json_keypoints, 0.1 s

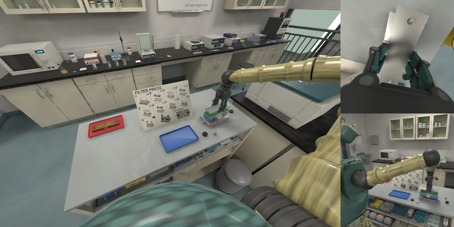R 671 -523 134, -1 0 -100, -98 -18 1, 56. Base. Head -14 44. Camera 130 -21 687, 70 -17 -70, -24 -97 0
{"arm": {"points": [672.7, -523.2, 253.9, 708.6, -516.6, 133.5, 634.1, -530.2, 134.3]}, "base": [0.0, 0.0, 0.000], "head": [-0.241, 0.768]}

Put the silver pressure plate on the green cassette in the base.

{"arm": {"points": [672.5, -523.3, 244.2, 704.1, -517.2, 124.1, 639.5, -529.3, 124.4]}}
